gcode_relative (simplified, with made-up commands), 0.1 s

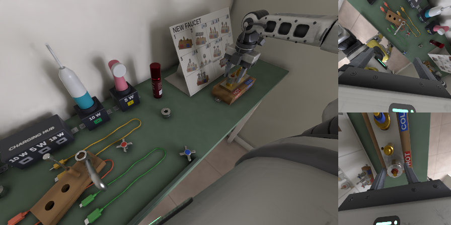R 404 -535 103, 0 0 -100, -98 -19 0, 49. L 260 70 528, 0 0 -100, 68 -73 0, 110. Base. Head -30 50. Camera 106 -39 468, 55 -32 -77, -51 -86 0

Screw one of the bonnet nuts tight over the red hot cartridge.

T1 G91 G1 X0.7 Y0.0 Z0.8 A0.0 B-0.2 C11.2 S49.1
